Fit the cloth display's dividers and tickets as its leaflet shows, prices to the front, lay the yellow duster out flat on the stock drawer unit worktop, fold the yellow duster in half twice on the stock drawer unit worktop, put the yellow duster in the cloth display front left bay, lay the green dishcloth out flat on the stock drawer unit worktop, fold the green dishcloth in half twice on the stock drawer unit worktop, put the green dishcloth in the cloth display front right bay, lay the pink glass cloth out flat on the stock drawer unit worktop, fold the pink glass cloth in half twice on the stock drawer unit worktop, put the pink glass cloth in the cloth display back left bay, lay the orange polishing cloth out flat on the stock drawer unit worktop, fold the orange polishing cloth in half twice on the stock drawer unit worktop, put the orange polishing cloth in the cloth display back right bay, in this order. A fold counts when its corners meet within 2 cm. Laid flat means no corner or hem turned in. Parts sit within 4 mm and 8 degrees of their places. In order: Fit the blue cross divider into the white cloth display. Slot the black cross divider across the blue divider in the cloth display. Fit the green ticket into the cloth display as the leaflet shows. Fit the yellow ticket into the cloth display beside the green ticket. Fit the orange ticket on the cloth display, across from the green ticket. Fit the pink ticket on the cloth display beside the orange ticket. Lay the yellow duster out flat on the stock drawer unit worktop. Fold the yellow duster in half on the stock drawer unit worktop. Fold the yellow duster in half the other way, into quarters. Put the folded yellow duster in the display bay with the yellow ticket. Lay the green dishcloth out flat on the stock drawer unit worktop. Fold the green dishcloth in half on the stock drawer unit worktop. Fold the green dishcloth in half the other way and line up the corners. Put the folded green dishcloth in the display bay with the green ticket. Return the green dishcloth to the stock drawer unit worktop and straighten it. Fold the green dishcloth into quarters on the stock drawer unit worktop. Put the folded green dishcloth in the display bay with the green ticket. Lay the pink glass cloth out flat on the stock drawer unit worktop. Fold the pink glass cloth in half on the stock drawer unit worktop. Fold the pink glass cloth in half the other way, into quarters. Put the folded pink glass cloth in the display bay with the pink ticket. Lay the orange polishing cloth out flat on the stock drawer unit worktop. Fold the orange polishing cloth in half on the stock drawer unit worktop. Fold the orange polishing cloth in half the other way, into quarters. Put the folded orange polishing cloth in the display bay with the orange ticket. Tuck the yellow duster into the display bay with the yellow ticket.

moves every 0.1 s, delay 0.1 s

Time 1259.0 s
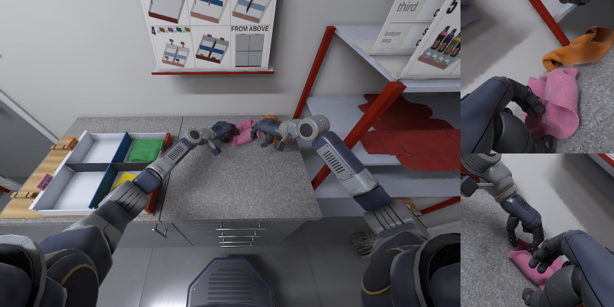C552 R529628366483597517432476569028t515525625i524568625m506569626r490540566l479539560e599607279 L500653394535587535438549439026t515473625i524433626m506433625r490460566l478461560e430611293 E500552

L499500497t501483495i499508498m499507498
L498500497t501483495i499508498m499508498r500500497l501499497
L498500497r500500497l501500497
L498500496t500493498i500505499m500504499l500500498e498499500
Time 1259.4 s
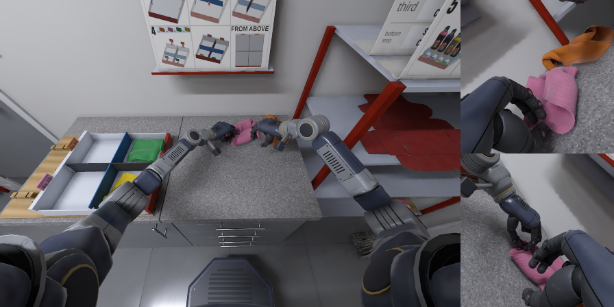C552 R529628366483597517432476569028t515525625i524568625m506569626r490540566l479539560e599607279 L500653393535587535438550439000t517455619i522442623m506440623r490460562l479460556e429612292 E500552

L498500496m500504499r500500497l500500498e497499500
L497499497t500497499i500504499r500499497l500500498e498500500
Lt500496499i499504499m500503499l500499498
Lt501495499m500503500r500499498l500499498
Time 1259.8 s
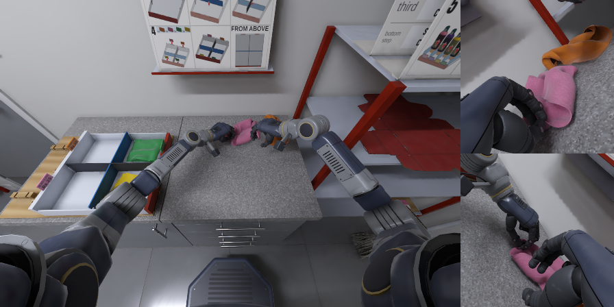C552 R529628366483597517432476569028t515525625i524568625m506569626r490540566l479539560e599607279 L499653392535587535438550439000t516453620i522444623m506443622r490459558l479460553e428611292 E500552

Li499504500r500499498
Lt501495498i500505499m500504499l500499498
Lt500494498i500506499m500505499r499499499
Lr499499499l500499499
Lt500493497i499506498m500504498r500499499
Lt501492497i499507497m500504498r500499499
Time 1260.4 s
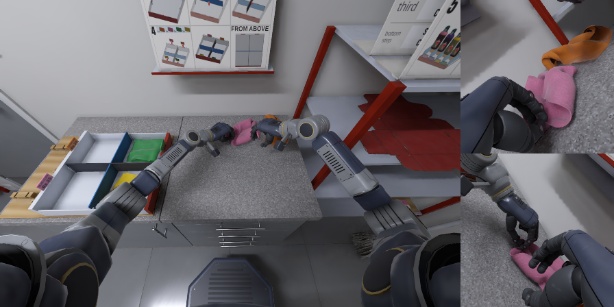C552 R529628366483597517432476569028t515525625i524568625m506569626r490540566l479539560e599607279 L499653392535587535438550439000t516452620i523445624m506447622r490458556l478458551e428611292 E500552

Li499507498
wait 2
L497497496t501492497i498507497m500503499
L495495493500499500500
L493493491
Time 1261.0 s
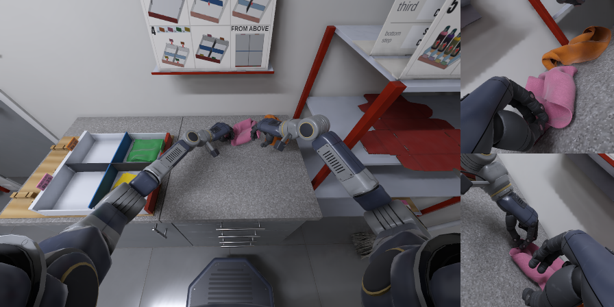C552 R529628366483597517432476569028t515525625i524568625m506569626r490540566l479539560e599607279 L498652391535587535438550439000t516452621i523446624m506448622r490457556l478458551e426612291 E500552

L492491490499499500500
L491490489499498501500m500503499
L492490489t501491496
L492491489499498501500i499508497
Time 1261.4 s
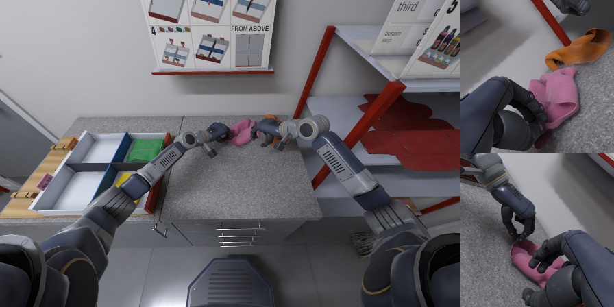C552 R529628366483597517432476569028t515525625i524568625m506569626r490540566l479539560e599607279 L494649387533587535439549437000t516452621i523446624m506449622r490457556l478458551e420611288 E500552

L492492489498498501500
L491492489498498501500e487496495
L491493488498497502500
L490493488498497502500
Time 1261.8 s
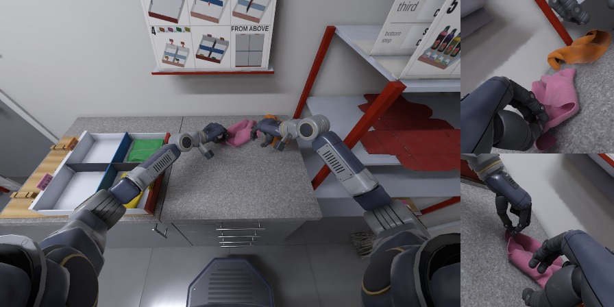C552 R529628366483597517432476569028t515525625i524568625m506569626r490540566l479539560e599607279 L491646382530589534441546434000t516452621i524446624m506449622r490457556l478458551e414611285 E500552

L491493488498497502500
L493495490498498502500
L496497493498499501500
L498498496
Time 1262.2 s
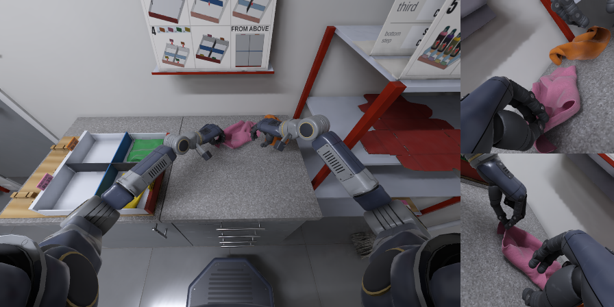C552 R529628366483597517432476569028t515525625i524568625m506569626r490540566l479539560e599607279 L487644379527591533442542430000t516452621i524446624m506449622r490457556l478458551e412612282 E500552

L499498498
hold
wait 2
R500499496 L499499494500499501500
R500499493 L497498488500498501500
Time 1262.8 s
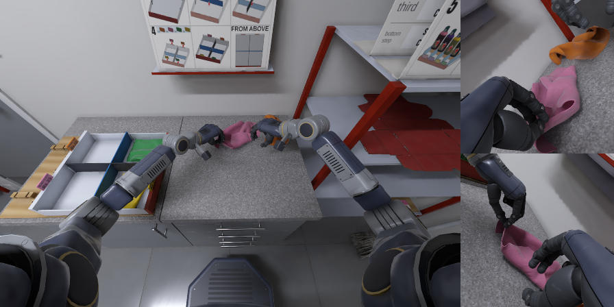C552 R529628366483597517432476569028t515525625i524568625m506569626r490540566l479539560e599607279 L487644378527591532442542430000t516452621i524446624m506449622r490457556l478458551e412612281 E500552

R500498490 L496498482499498500500
R499498488499500499500 L495497478499498500500
R500498487e504498496 L495497477499497501500
R500498487499500499500 L495497478499497501500
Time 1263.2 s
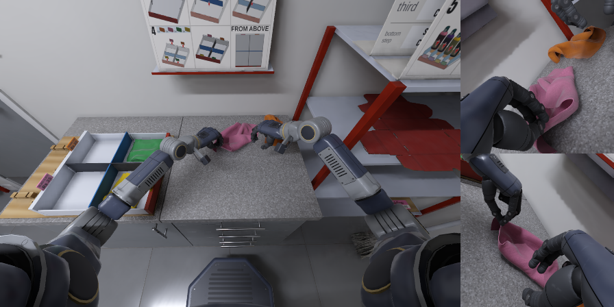C552 R529628362484597516432477570028t515525625i524568625m506569626r490540566l479539560e600607276 L485643370525591532444541428000t516452621i524446624m506449622r490457556l478458551e412617272 E500552

R500498487 L494497478498497501500
R500499487 L494497478498497501500e500508481
R499499487499500499500 L494497478499497501500
R499498487 L494496478499497501500
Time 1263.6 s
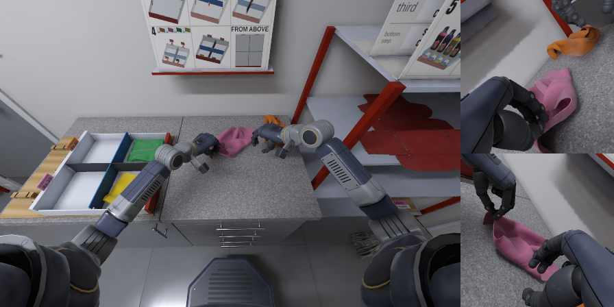C552 R529628356484598516432478570028t515525625i524568625m506569626r490540566l479539560e601608273 L483642361522592532447539424000t516452621i524446624m506449622r490457556l478458551e413622262 E500552

R499498489 L493495478498498501500
R498499490499500499500 L493494479498498501500
R497499490 L492492480498498501500
R498499490 L491492480498498501500
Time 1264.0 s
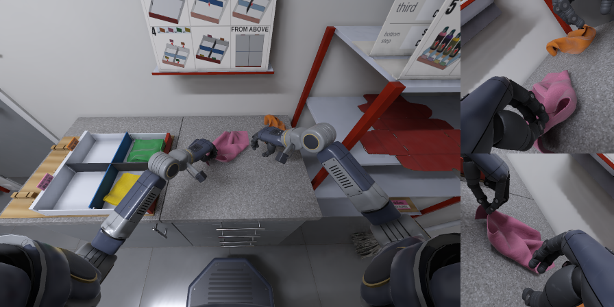C552 R528627352486598515432480570028t515525625i524568625m506569626r490540566l479539560e601609272 L480640352520593531450537422000t516452621i524446624m506449622r490457556l478458551e415626253 E500552

R498500490 L491492480499497502500
R497500491499500499500 L491492480499497501500
R498499491 L491492480498498501500
R498499491 L491492480498498501500
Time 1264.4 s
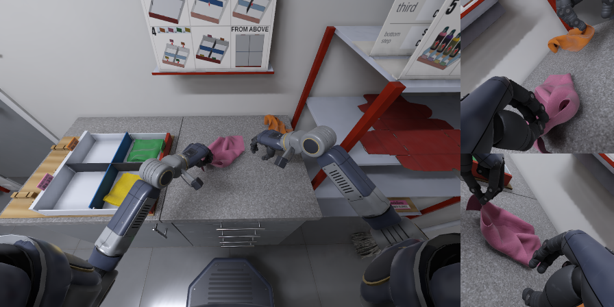C552 R527627348487598514431481570028t515525625i524568625m506569626r490540566l479539560e601610270 L476636344517594530453534419000t516452621i524446624m506449622r490457556l478458551e418628245 E500552

R498499491499500500500 L492492480498497501500e499500487
R497499490 L492493480498497501500e497499488
R498500492 L493495484
R498500495500500499500 L496496489499499501500
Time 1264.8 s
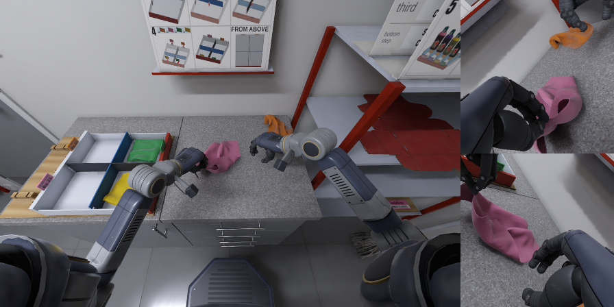C552 R527627345487598513431482570028t515525625i524568625m506569626r490540566l479539560e601611268 L472633336515595528456532416000t516452621i524446624m506449622r490457556l478458551e417627239 E500552

R499500497 L498498493
L499500497499500500500
hold
hold
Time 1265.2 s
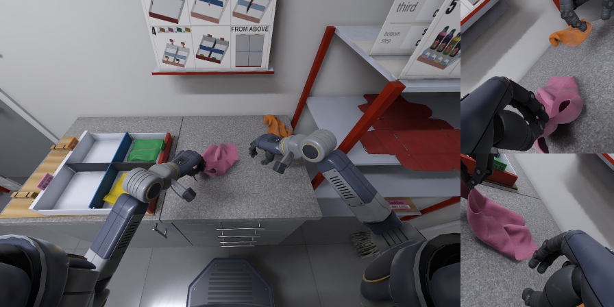C552 R527627344488598513431482571028t515525625i524568625m506569626r490540566l479539560e601611268 L471632333514595527456531416000t516452621i524446624m506449622r490457556l478458551e417627238 E500552

L500499499
hold
hold
hold
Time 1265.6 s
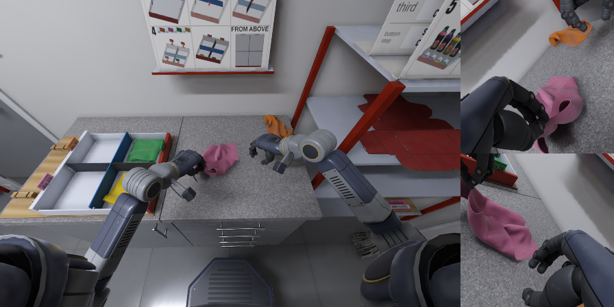C552 R527627344488598513431482571028t515525625i524568625m506569626r490540566l479539560e601611268 L471632334514595527456530416000t516452621i524446624m506449622r490457556l478458551e417627239 E500552

hold
hold
L499500499
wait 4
R497500504499502500500
R493501511499505500500i500501500
R490503517499508499500e493495520
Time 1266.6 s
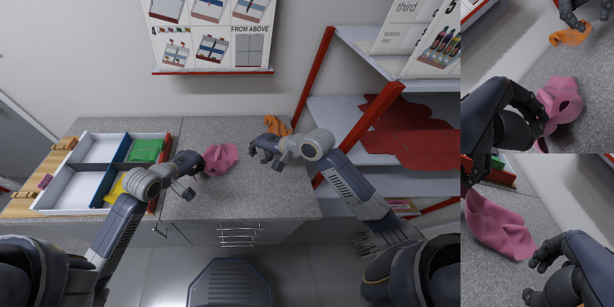C552 R526627346488599512433483572028t515525625i524568625m506569626r490540566l479539560e601611270 L471632334514595527456531416000t516452621i524446624m506449622r490457556l478458551e416627239 E500552

R488504520499510499500
R487503522499511499500
R487503522498511499500
R487503522498511498500
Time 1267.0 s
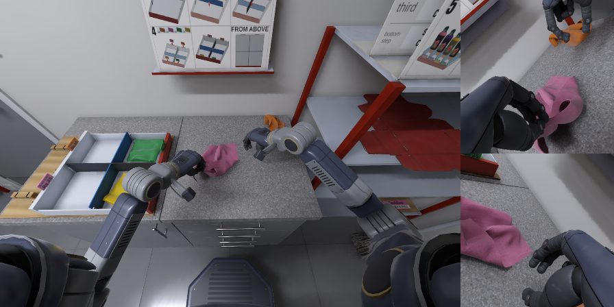C552 R521629355491599511444486582029t515525625i524569625m506569626r490540566l479539560e596610279 L471632334514595527456530416000t516452621i524446624m506449622r490457556l478458551e416627238 E500552

R487503522499511499500
R487503522499511499500
R487504522499511499500t500499500m500501500
R486504522499511499500
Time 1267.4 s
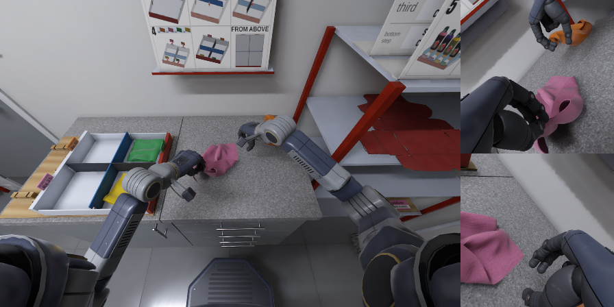C552 R514631366495600509460490591029t515525625i524569625m506569626r490540566l479539560e586606291 L471632333514595527456530416000t516452621i524446624m506449622r490457556l478458551e417627238 E500552

R487506521499512499500e480491521
R488511518499512499500
R488516515498511499500
R488518514498511499500
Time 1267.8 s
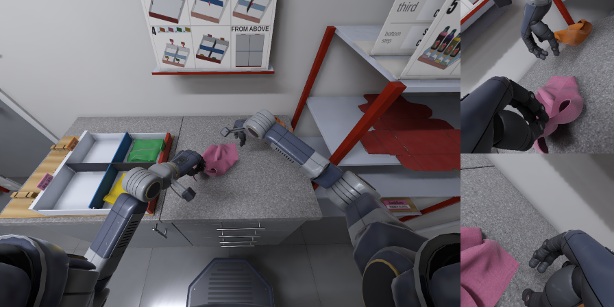C552 R509636375498600506477494597030t515524624i524569625m506570626r490540566l479539560e577604299 L471632333514595527456530416000t516452621i524446624m506449622r490457556l478458551e417627238 E500552

R488518514498511500500
R488518514498511500500
R489517513499511500500
R491513510499509500500
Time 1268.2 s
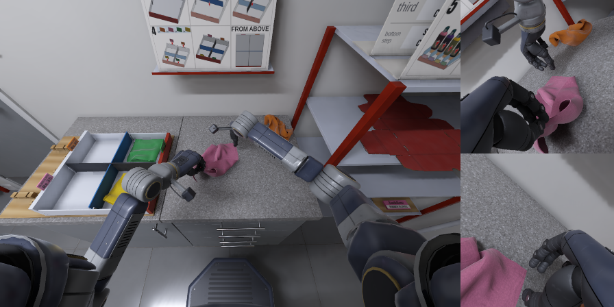C552 R503644381499600503494497600030t515524624i524569625m506570626r490540566l479539560e567602303 L471632333514595527456530416000t516452621i524446624m506449622r490457556l478458551e417627238 E500552

R494509506499506500500
R498503503
hold
hold
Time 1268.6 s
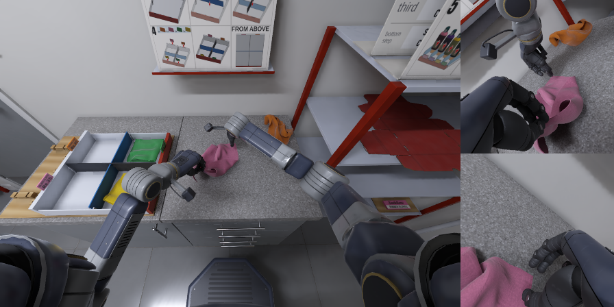C552 R502647383500600502499498600030t515524624i524569625m506570626r490540566l479539560e563602304 L471632333514595527456531416000t516452621i524446624m506449622r490457556l478458551e417627238 E500552

hold
hold
R500502500500499500500
R500504502500497500500
R500506503500496500500
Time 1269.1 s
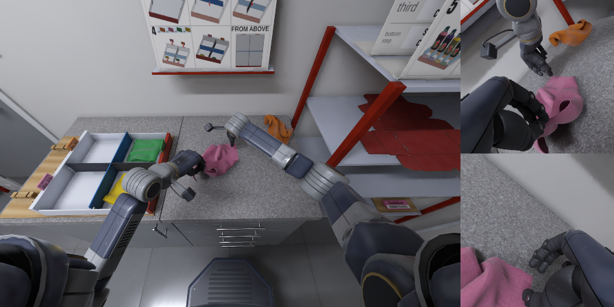C552 R502648383500600502498498600030t515524624i524569625m506570626r490540566l479539560e563602304 L471632333514595527456531416000t516452621i524446624m506449622r490457556l478458551e417627238 E500552

R501507503500495500500
R501509502500496500500
R501510501500497500500
R500509500
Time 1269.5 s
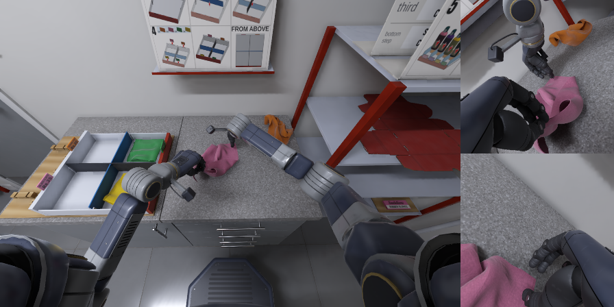C552 R502651385500600501492499600030t515524624i524569625m506570626r490540566l479539560e563602304 L471632333514595527456531416000t516452621i524446624m506449622r490457556l478458551e417627238 E500552

R501507499
R501504499500500500500
hold
hold
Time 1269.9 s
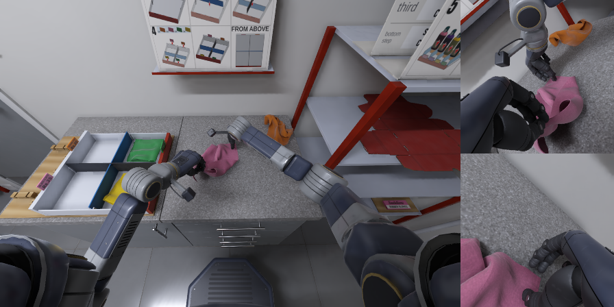C552 R502654385500600501490499600030t515524624i524569625m506570626r490540566l479539560e562603304 L471632333514595527456531416000t516452621i524446624m506449622r490457556l478458551e417627238 E500552

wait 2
R500501499
R500503499
R501503499
R501503499t500503499i500499499m500498499
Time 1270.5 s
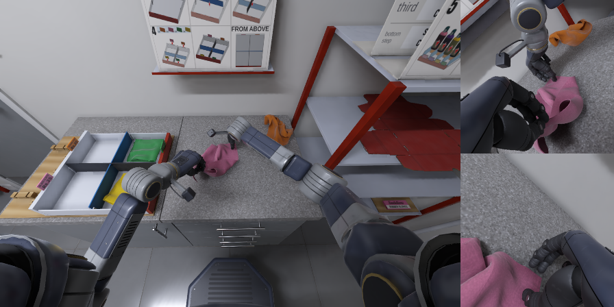C552 R502655385500600501490499600030t515524624i524569625m506570626r490540566l479539560e562603304 L471632333514595527456531416000t516452621i524446624m506449622r490457556l478458551e417627238 E500552

Rt501510498i500495499m500495498r500500498l500500498
R501504499t500504499i500499500m500498499r500500499l500500499
R501503499t501509498i499496499m500496499r500500498l500500498
Rt501514496i499493498m500494498r500500497l500500497
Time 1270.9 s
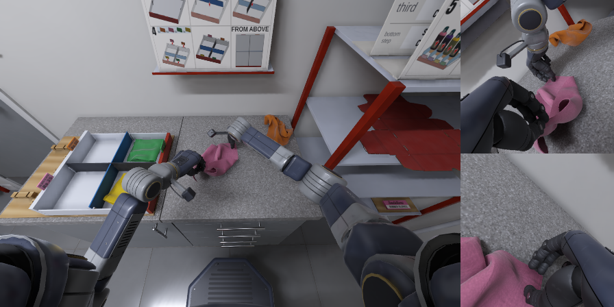C552 R502655386500600501490499600021t515530623i524566625m506566624r490540565l479539559e562603304 L471632334514595527456531416000t516452621i524446624m506449622r490457556l478458551e417627239 E500552

R501503499t502515496i499492498m500493498
Rt501511497m500494498r500500497l501501498
R500502498t501506498i500496499m500496499r500500497l501501498
Rt500504499i500496500m500496500l501501498
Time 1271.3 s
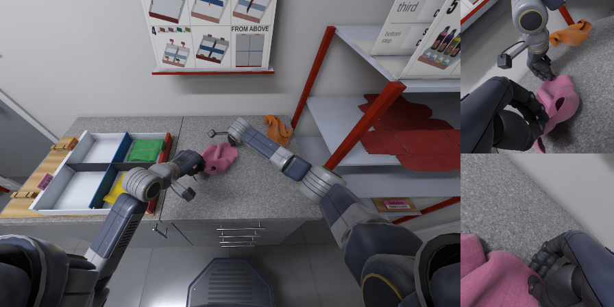C552 R502656385500600501491499600000t517544619i523559623m506559622r490540562l479540555e562603303 L471632333514595527456530416000t516452621i524446624m506449622r490457556l478458551e417627238 E500552

R500502498r500500497l500500498
R500503498t500503500l500500498
Rt499500501i500498500m500499500r500501497l500500498
Rt500506498i499495499m500496499l500501498
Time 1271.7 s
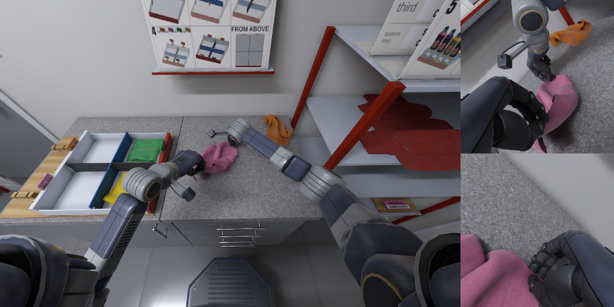C552 R502656386500600502491498600000t517543620i523558624m506557623r490540558l479540553e562603304 L471632333514595527456531416000t516452621i524446624m506449622r490457556l478458551e417627239 E500552

Rt500506498
Rt501508497i499494499m499495499r499501499
Rt501509497r499502499
Ri500494498
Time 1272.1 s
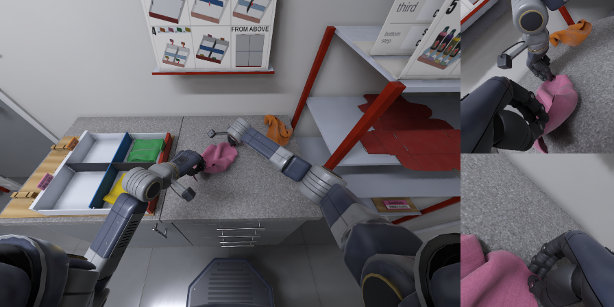C552 R502656386499600502491498600000t516543621i522557624m506556623r490541556l478541551e562603304 L471632334514595527456531416000t516452621i524446624m506449622r490457556l478458551e417627238 E500552

Rt501510496i500493498m500495498
Rt501511496
Ri499493498
Rt500511496
Ri498492498m500495498
R501503498
hold
R501504498t500512495
Ri499492497
hold
R501501497
R502497495
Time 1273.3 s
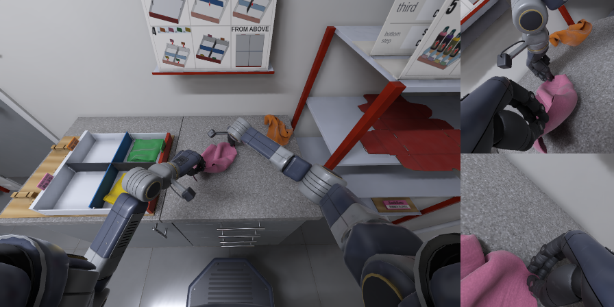C552 R502655386499600502491498600000t517543622i523556625m506554623r490543556l478541551e562603304 L471632334514595527456531416000t516452621i524446624m506449622r490457556l478458551e417627239 E500552

R503491495500499500500
R504484494501498500500
R504480493501498500500m500494497
R504481492501498500500
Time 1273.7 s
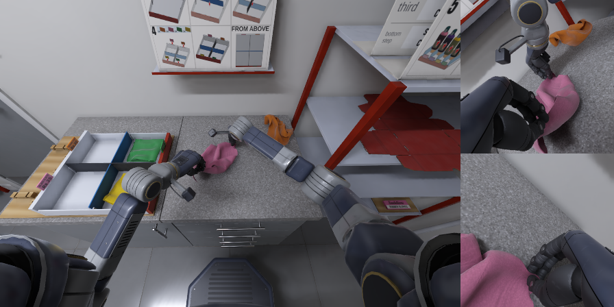C552 R503651383500600502489498599000t517543622i523556625m506554623r490543556l478541551e565604302 L471632333514595527456530416000t516452621i524446624m506449622r490457556l478458551e417627238 E500552

R505482491501497500500
R508484489501497500500
R508485488502498500500
R508485488502498500500
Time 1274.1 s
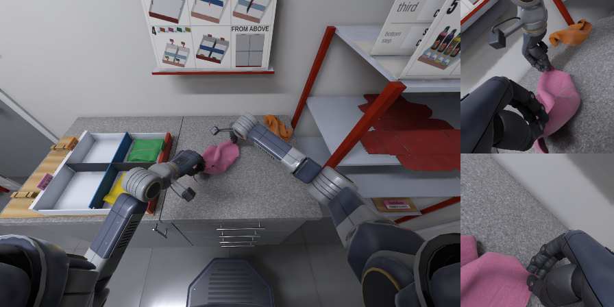C552 R505643380499600504485496599000t517543622i524556625m507554623r490543556l478541551e571605300 L471632333514595527456531416000t516452621i524446624m506449622r490457556l478458551e417627238 E500552

R508485487502498500500e514500495
R509485488502497500500
R509485488501497500500
R508485488501498501500
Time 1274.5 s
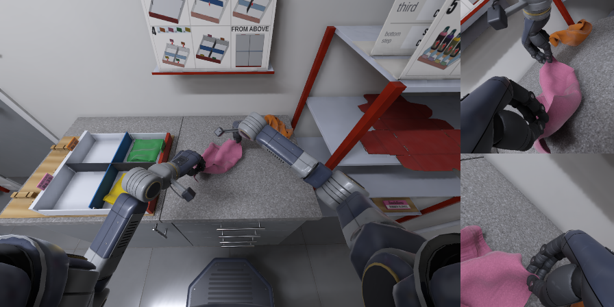C552 R509637375499600508481492598000t517543622i524556625m507554623r490543556l478541551e576606298 L471632333514595527456531416000t516452621i524446624m506449622r490457556l478458551e417627238 E500552

R507487489502498500500
R505490492501498500500
R503494495
hold
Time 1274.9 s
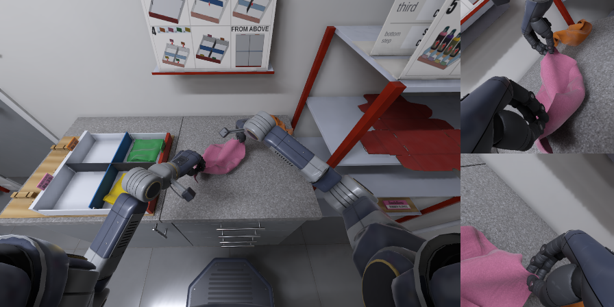C552 R511632371498600509479491597000t517543622i524556625m506554623r490543556l478541551e579606296 L471632333514595527456531416000t516452621i524446624m506449622r490457556l478458551e417627238 E500552

hold
hold
hold
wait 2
R502494495 L498500498
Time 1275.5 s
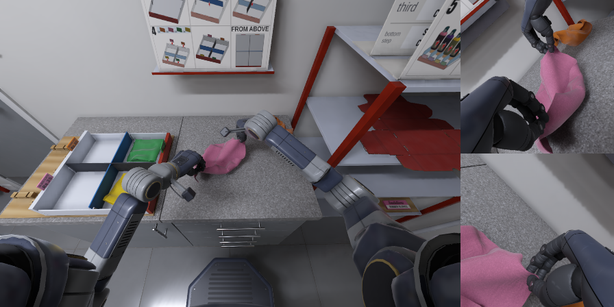C552 R512632371498600509479491597000t517543622i524556625m506554623r490543556l478541551e579606296 L471632333514595527456531416000t516452621i524446624m506449622r490457556l478458551e417627238 E500552

R504489491 L496499496t501495498i498505498m500501499r500500501l500501501
R505483488501500500500 L494497495498500498500t500510502i500495501m500491502r500503503l501502503
R505479486 L492494495496499495500t499513503i500494501m500492503r500502506l501502507
R504477485501500500500 L492492496494499493500t499522504i501487501m500484503r500501509l501502507
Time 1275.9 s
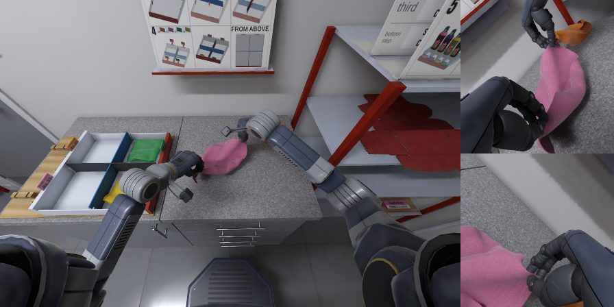C552 R513626367498600510479490597000t517543622i524556625m506554623r490543556l478541551e581606295 L469632332516595525457530415000t516455621i524444625m506444623r490459558l478460553e415626237 E500552

R504477485501500500500e507494502 L490491496493499492500t500510502i500495500m500495501
R504477486501500500500e507493502 L490491496493499492500t500513501i500490500m500490500r500500504
R504477485501500500500e505494502 L491491496494498492500t500503500i499498500m500498500l500500501
R503478485502500501500e504494502 L492493497494498491500t500510500i500490500m500491500
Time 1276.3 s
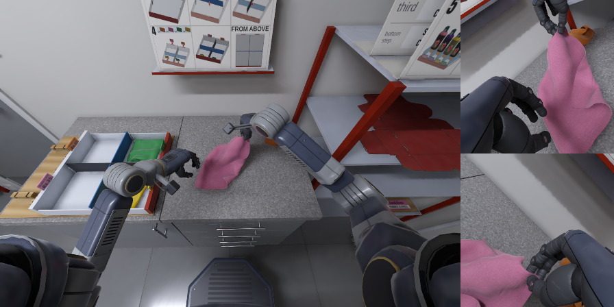C552 R515617361498599512479488597000t517543622i524556625m506554623r490543556l478541551e584604296 L466628330527595516462526411025t515473625i524433625m506433625r490460566l479461559e413625238 E500552

R503478487 L494495498493499491500t500503500i500498500m500498500
R502478488501501500500 L496496500493499490500t500507500i500493500m500493500
R500478488501501500500 L498498501494498489500t500503500i500498500m500498500
R500478488502501500500 L498499501494498489500t500505500i500495500m500495500
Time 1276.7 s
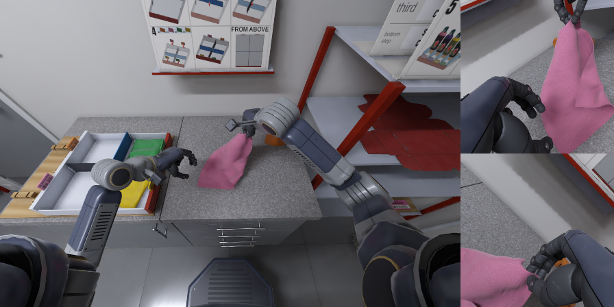C552 R516607356497599514480486597000t517543622i524556625m506554623r490543556l478541551e585601298 L464626330541591508467522408038t515479625i524427625m506426625r490460566l479461559e412624239 E500552

R501478488 L498498501494498489500
R502478488501501500500 L499498500494498489500t500503500i500497500m500497500
R502478488502501501500 L499498501494498489500t500503500i500497500m500498500
R501478488 L499499501494498488500i500498500
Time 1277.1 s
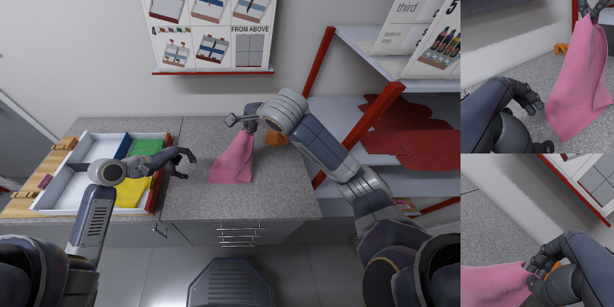C552 R516598351497599517481483597000t517543622i524556625m506554623r490543556l478541551e584597300 L464625331556583501474519405045t515483624i524423625m506423625r490460566l479461559e413625239 E500552

R501478488501500500500e500486509 L499499500494498488500t500502500i500498500m500498500
R501478489502501500500 L499499500495498489500
R501478489 L500499501495498489500
R501478490501501500500 L503500501495498489500
